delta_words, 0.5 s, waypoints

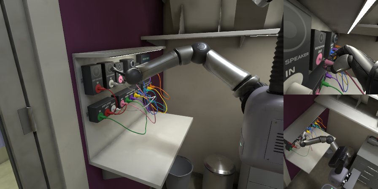R -92 187 872, -50 59 63, 47 -43 77, 10, tips 12 23 105, 12 56 106, 6 37 62, -9 33 55. Base. Camera 534, -1 30 96, 100 4 0

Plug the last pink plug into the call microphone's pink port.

R right 9 down 5 near 4 open 1t500500500i501499499m500500500r500500500
